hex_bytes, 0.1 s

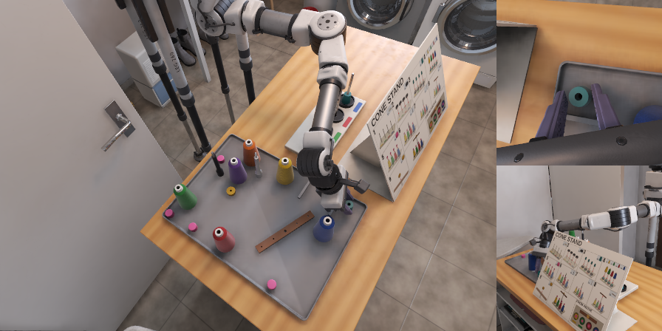R 197 780 310, 48 87 -13, -25 0 -97, 32. Base. Camera 820, -9 86 50, 99 11 0

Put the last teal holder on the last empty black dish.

800800800800800800FF8800800800
